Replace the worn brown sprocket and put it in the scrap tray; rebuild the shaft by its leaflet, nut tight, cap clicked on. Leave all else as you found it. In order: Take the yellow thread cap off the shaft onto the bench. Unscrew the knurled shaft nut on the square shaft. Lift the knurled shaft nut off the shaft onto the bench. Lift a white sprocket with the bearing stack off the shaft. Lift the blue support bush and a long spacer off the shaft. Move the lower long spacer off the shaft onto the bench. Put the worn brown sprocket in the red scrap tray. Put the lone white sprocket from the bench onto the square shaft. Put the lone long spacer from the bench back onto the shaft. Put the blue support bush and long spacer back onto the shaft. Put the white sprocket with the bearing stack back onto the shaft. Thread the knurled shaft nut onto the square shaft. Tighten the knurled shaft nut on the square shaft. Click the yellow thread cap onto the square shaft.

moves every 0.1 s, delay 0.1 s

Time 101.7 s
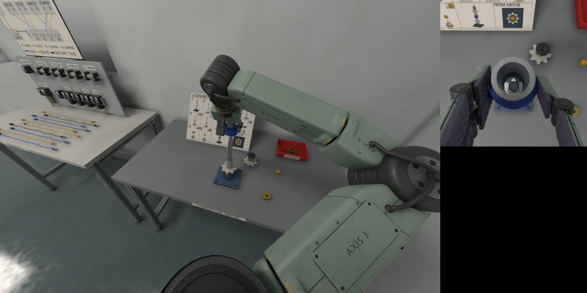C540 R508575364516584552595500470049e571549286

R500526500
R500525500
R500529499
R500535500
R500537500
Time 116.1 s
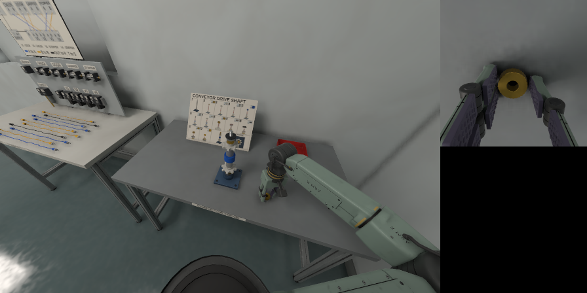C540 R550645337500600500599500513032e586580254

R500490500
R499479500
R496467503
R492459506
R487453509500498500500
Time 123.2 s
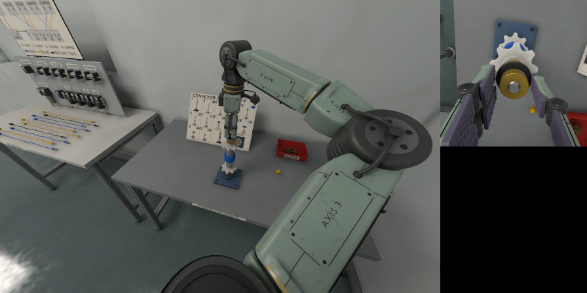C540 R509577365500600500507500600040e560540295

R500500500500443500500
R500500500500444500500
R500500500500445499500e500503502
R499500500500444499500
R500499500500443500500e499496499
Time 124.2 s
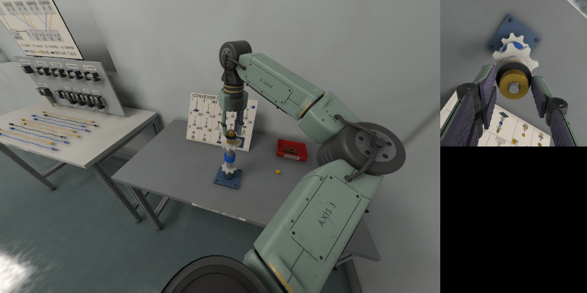C540 R509578366500600500409500459040e561546298

R500501500500445500500
R500500499500445500500e500498499
R500500500500444500500
R500499500500443500500e500498499
R500501500500445500500e500498499
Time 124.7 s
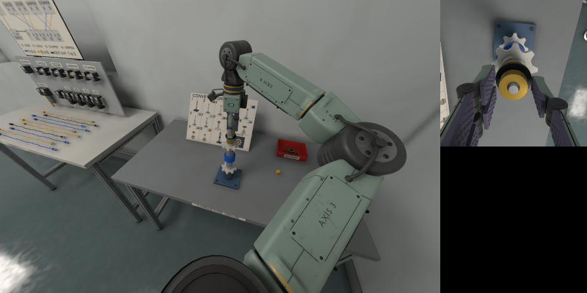C540 R509577365500600500489500401040e561547298

R500500500500444500500e500500500
R500500500500444500500e500499499
R500500501500443500500
R500500500500444500500e500498499
R500501500500445500500
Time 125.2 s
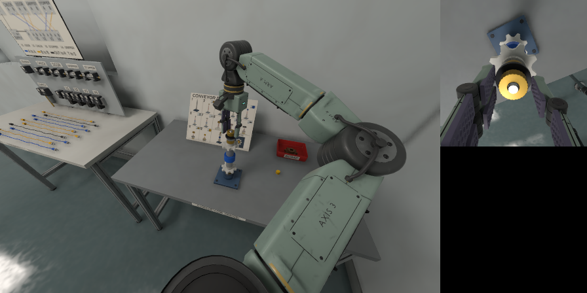C540 R509577366500600500580500440040e561547299

R500499499501444499500e500505503
R500500500500447500480e500499499
R500500500500459500500
R500500500500477500500e500498499
R500500500500502500500
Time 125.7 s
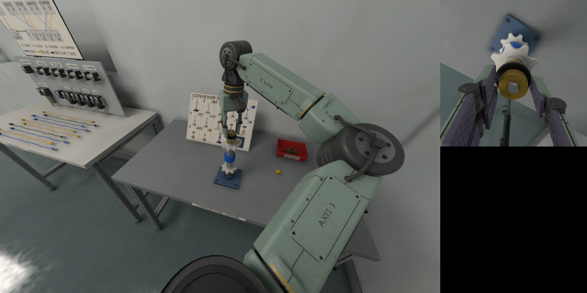C540 R509578365500600500597500523038e561547298

R500500501500527500500
R500500501500544500500
R500500501500552500500
R500500501500557500500
R500500501500558500500
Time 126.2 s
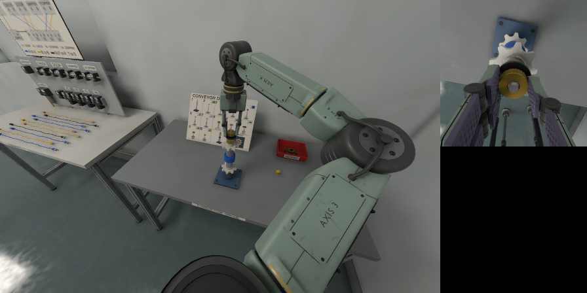C540 R508578365500600500598500481030e560543296

R500500501500556500500e498491495
R500500501500557500500e498493496
R500500500500558500500e500500500
R501500500500557499500
R501500500500556500500e500501501
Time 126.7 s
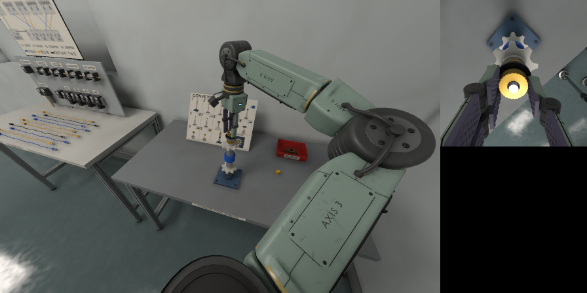C540 R508578365500600500531500405030e560538294

R501500500500557500500e500500500
R501500500500557500500e500502502
R501500500500556500500e500498499
R501500500500557500500e500501501
R500499499500557500500e499498499
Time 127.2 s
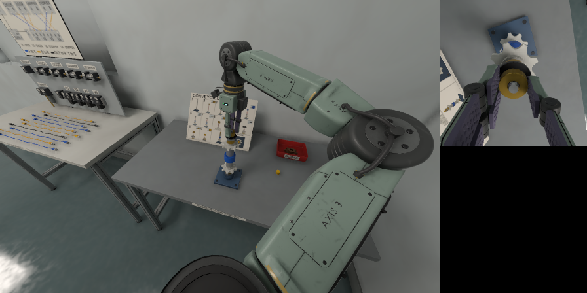C540 R508578366500600500442500419030e560538294

R500499499500556500500e500502501
R500499499500556500500
R500499499499556500500e500501501
R500499499499556500500e500500501
R500499499500556500500e501503501
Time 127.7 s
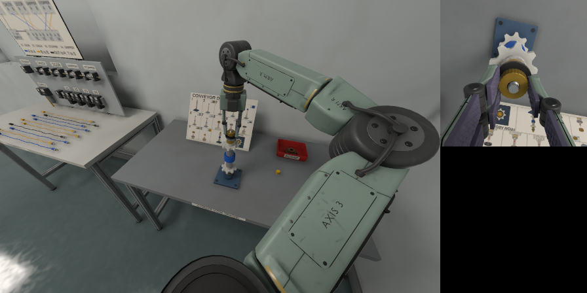C540 R508578366500600500402500520030e559537294

R500499499500556500500e500498499
R500499499500556500500e500501501
R499499499500556500500e500501501
R499499499500557501500e501504502
R499499500500556501500
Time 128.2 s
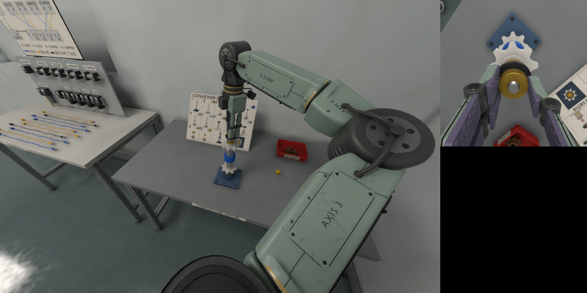C540 R509578365501600500468500595030e559538294

R499499500500557501500
R499499500500552500500e496489495
R499499500500534500500
hold
R499499500500502501500
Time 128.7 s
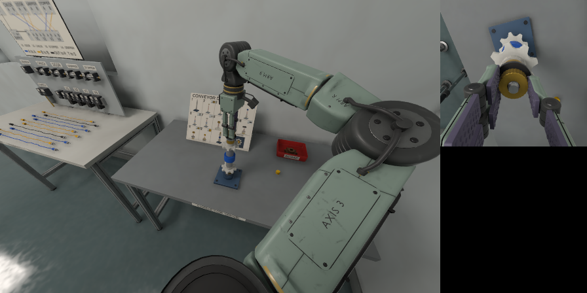C540 R509578365500600500555500584030e558534292

hold
R499499500500499500510
R499499500500492500500
R500500500500482501500e504510504
R501502500500466501500
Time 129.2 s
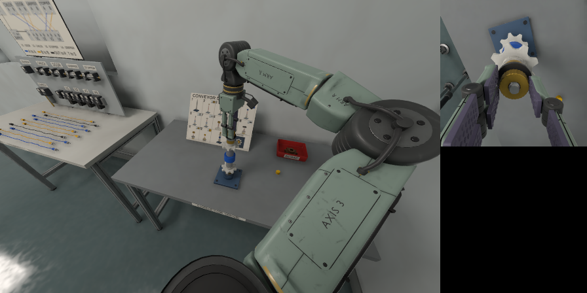C540 R508578365500600500556500583034e558534292

R501502500500451500500
R500500500500444500500
R499500500500445500500
R500500501500444500500
R500500500500444499500e502518509
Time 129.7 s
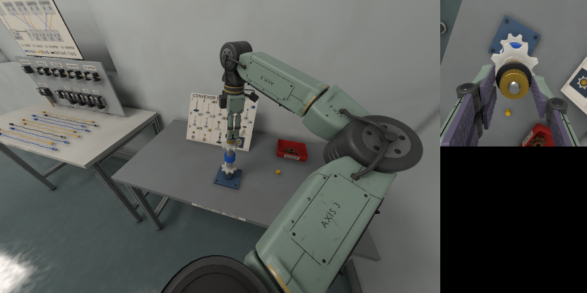C540 R508578365499600500472500596040e561542296

R500500500500445500500e501510505
R499500500500444500500e500502501
R500500500500444500500e500501501
R500500500500443500500e500498499
R500501500500443500500
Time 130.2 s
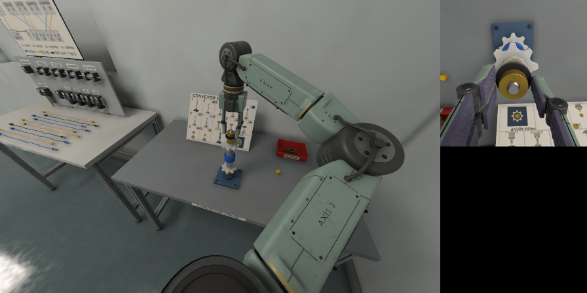C540 R508578365500600500406500534040e561547299

R500500500500444500500e500499499
R500500500500443500500
R501499500500443500500e500497498
R500500500500443500500e500497498
R500500500501443500500e500500500
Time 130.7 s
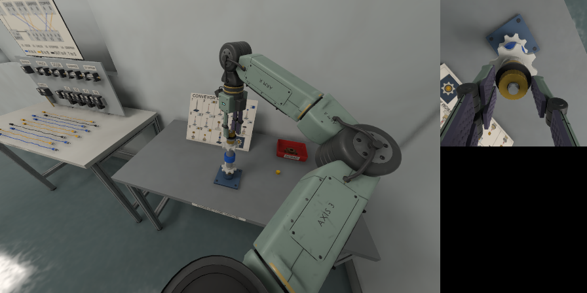C540 R508578365500600500431500428040e561547299

R499500500500444500500e500500500
R500500500500444500500
R500500500500445500500e500498499
R500501500500444500500e500499499
R501499500500443500500e500497498
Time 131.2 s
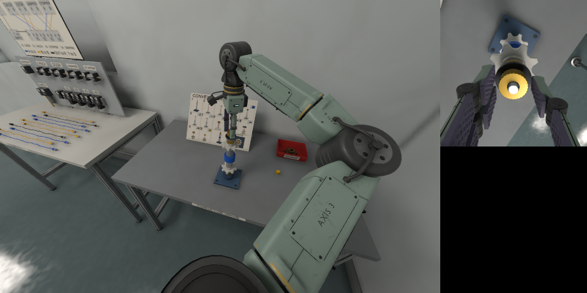C540 R508578365500600500527500404040e561547298

R500500500500443500500e500499500
R500500500500444500500e500501501
R500500500500443500500e500499499
R500500500500443500500
R500500500500447500480
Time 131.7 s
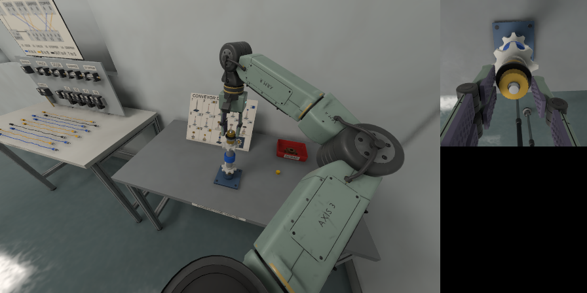C540 R508578365500600500594500466040e561547298

R500501500500459500500
R500500500500477500500
R500500500500503499500
R500499500500527500500
R500499500501544500500e500485492
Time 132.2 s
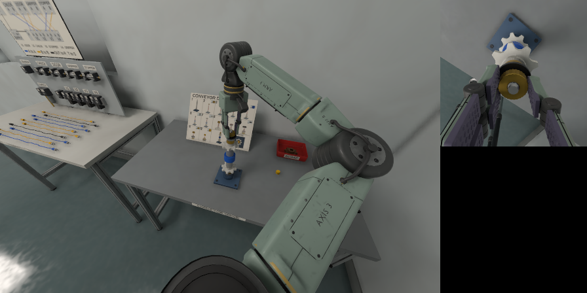C540 R508578365500600500595500530030e561550300

R500499500500553500500
R500499500500556500500
R500499500500557500500
R500499500500557500500
R500499500500556500500
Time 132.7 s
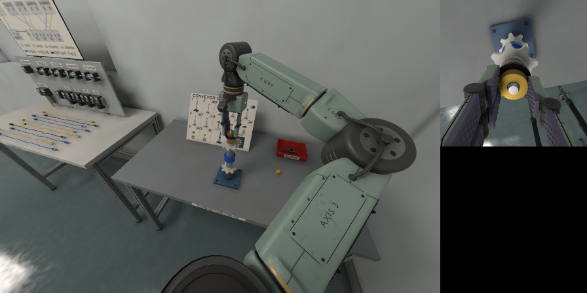C540 R508578365500600500581500441030e561543296

R500499500500557500500e497490496
R500499500500557500500e498493497
R500499500500556500500e500500500
R500499500500556500500
R500499500500556500500e500501501
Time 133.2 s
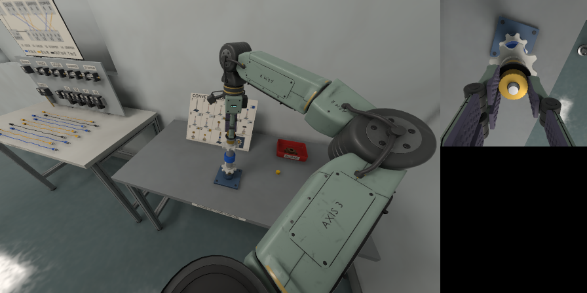C540 R508578365500600500489500401030e560538294

R500499500500557500500e499500501
R500499500500556500500e500502501
R500499500500557500500e499497499
R500499500500557500500e500501501
R500499500500556500500e499498499
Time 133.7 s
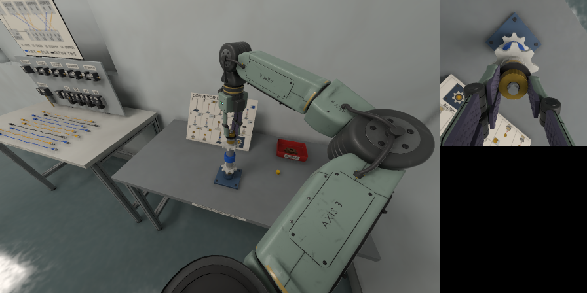C540 R508578365500600500413500450030e560537294

R500499500500557500500e500501501
R500499499500557500500e500501501
R500498499500557500500e501503501
R500498499500557500500e500499500
R500498499500556500500e500500500
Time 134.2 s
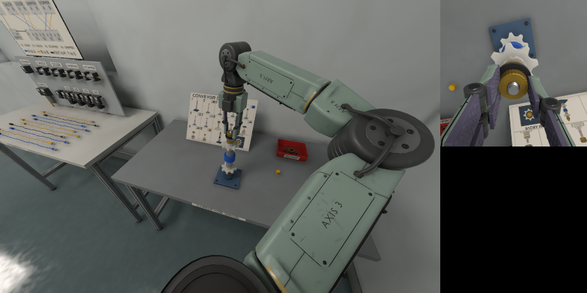C540 R508578365500600500419500559030e560538294

R500498500500556500500e499498499
R500498500500556501500e500500500
R500498499500557500500
R500498500500556500500e496487494
R500498500500552500500e497490495
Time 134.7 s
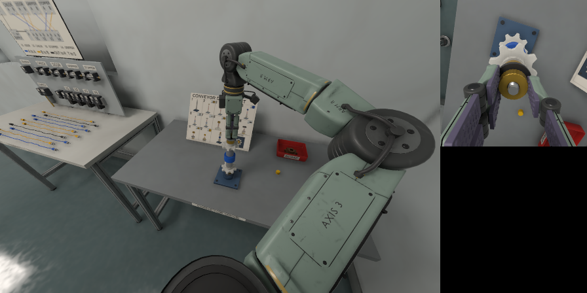C540 R509579366500600500500500600030e559537293

R500498500500533500500
R500498500500513500500
hold
hold
hold
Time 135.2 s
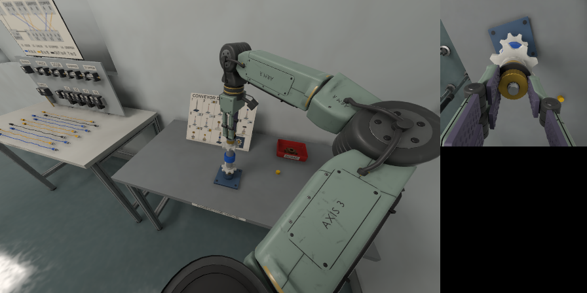C540 R509579365500600500557500582030e558534292

hold
R499499500500492500510
R499499500500482500500
R500500500500466500500e505515506
R501501500500452500500
R500501500500445500500
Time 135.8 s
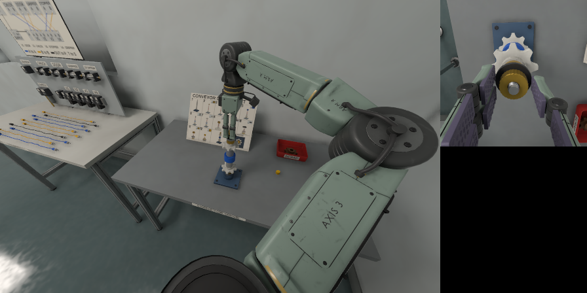C540 R509578366500600500524500597040e559537294

R499500500500444500500
R499500499500444500500
R501501500500443500500
R501501500500444500500e501509505
R500500500500443500500e500503502
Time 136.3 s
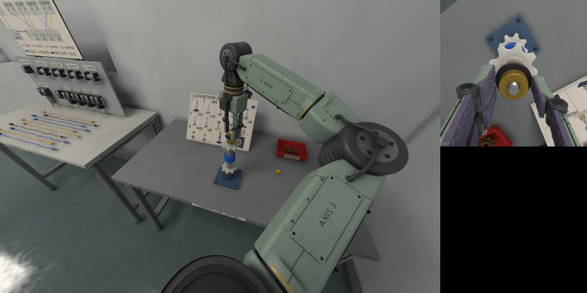C540 R509578366500600500428500569040e561546298

R499500500500444499500
R500500500500443500500e499499500
R500500500500444500500
R501499499500445500500e500496498
R500500500500443500500
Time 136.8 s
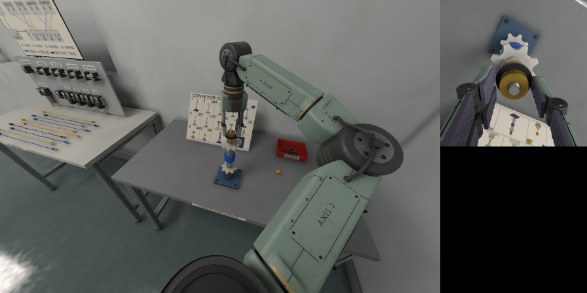C540 R508578365500600500404500473040e561547299

R500500500500444500500e500498499
R499501500500443500500e500498499
R500500500500443500500e500500500
R500500500500444500500e500499499
R500500500500444500500
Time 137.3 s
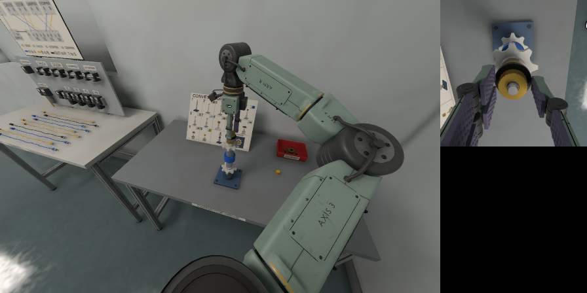C540 R508579365500600500476500403040e561547299

R500499500500444500500e500498499
R500500500500443500500
R501500500500444500500e500497498
R500501500500444500500e500498498
R500500500500444500500e500501500
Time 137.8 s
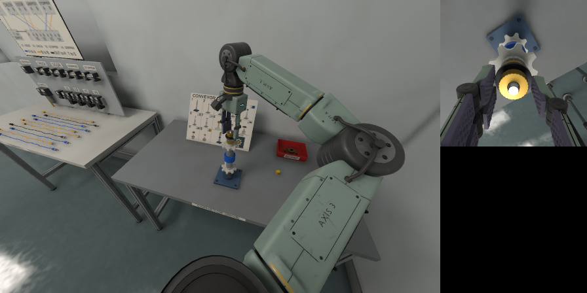C540 R509579365500600500572500430040e561547298

R500500500500443500500e500500500
R500500501500444500500
R500499500500446500480
R500500500500459500500
R500500500500477500500
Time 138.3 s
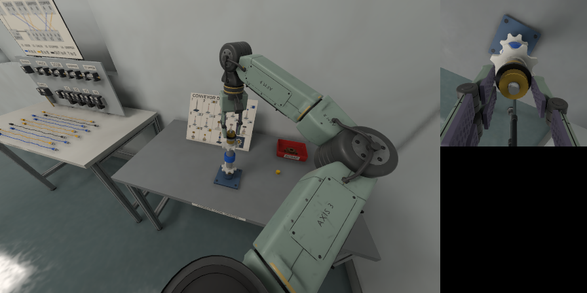C540 R508578365500600500597500524039e561549299

R500500500500504500500
R499500500500527500500e500490495
R500500500500544500500
R500500500500553500500
R500500500500555500500
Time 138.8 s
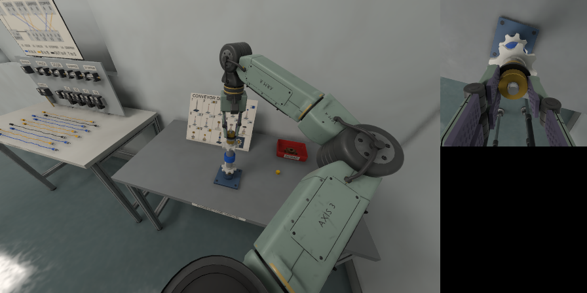C540 R509579366500600500599500489030e561547299

R499500500500557500500
R500500500500557500500
R500500500500557500500e496480490
R500500500500556500500e497490496
R500500500500557500500e498495498
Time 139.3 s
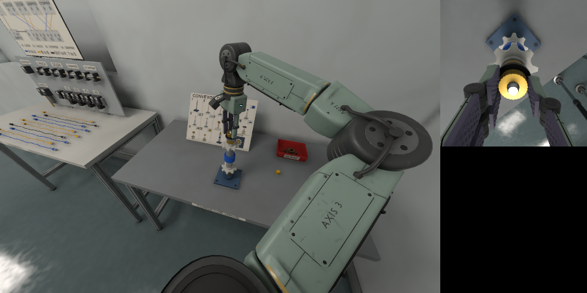C540 R509579365500600500550500413030e560539294

R500500500500557500500e500501501
R500500500500557500500e499498500
R500499500500556500500e500502501
R500499500500556500500
R500499500500557500500e500501501
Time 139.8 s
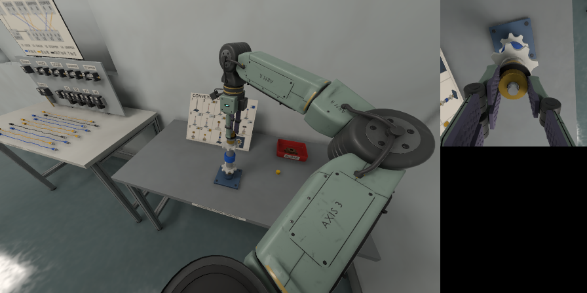C540 R508578365500600500442500419030e560538294

R500499500500557500500e500499500
R500499500500557500500e501502501
R500499500500557500500e500498499
R500499500500557500500e500502501
R500499500500556500500e500501500
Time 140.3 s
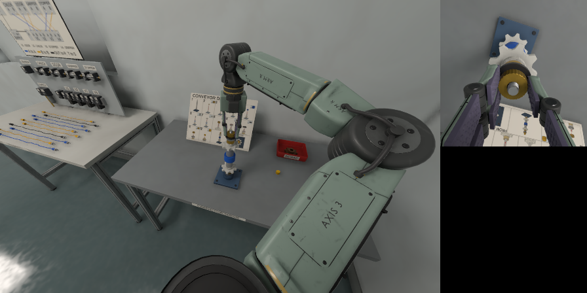C540 R508579365500600500401500510030e559538294

R500499500500557500500e501503501
R500499499500557500500e500499499
R500499499500558500500e501501500
R500499499500557500500e500499499
R500499499500556500500e500500500
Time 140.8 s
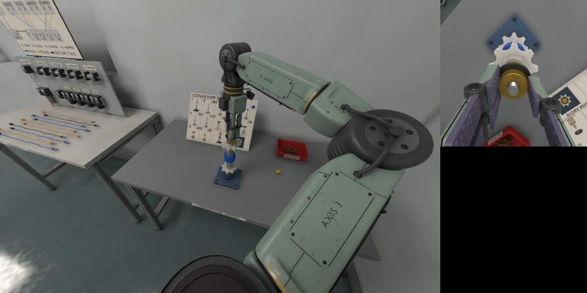C540 R508579365500600500460500592030e560538294

R500499499500556500500
R500499499500557500500e497487493
R500499499500553500500e497490495
R500499499500534500500
hold
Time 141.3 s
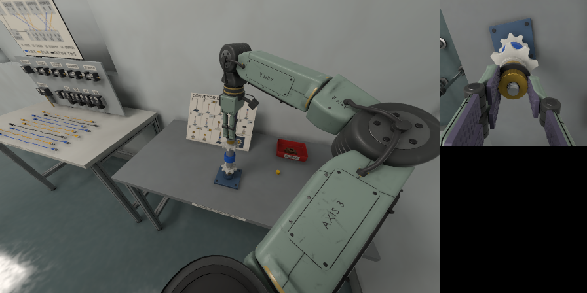C540 R509579366500600500548500588030e559535292

R500498500500502500500
hold
R499499500500498500510
R499499500500492500500
R500500499500483500500
R501502500500468500500
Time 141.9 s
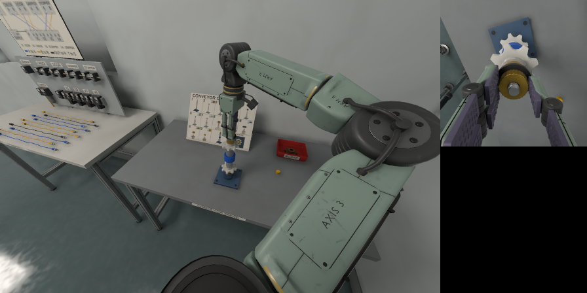C540 R508578366500600500553500585036e558534292

R500501500500455500500e506518508
R500500500500449500500
R500500500500448500500
R500500500500447500500
R500501500500447500500
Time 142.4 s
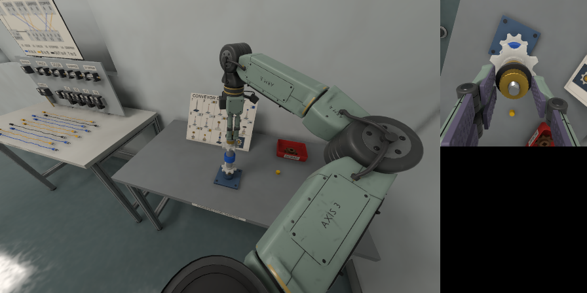C540 R509579365500600500478500598040e561542296

R500501500500447500500
R500500500500447499500e499502502
R500500500500448500500
R500499500500448500500e500499499
R500500500500449500500e500498499
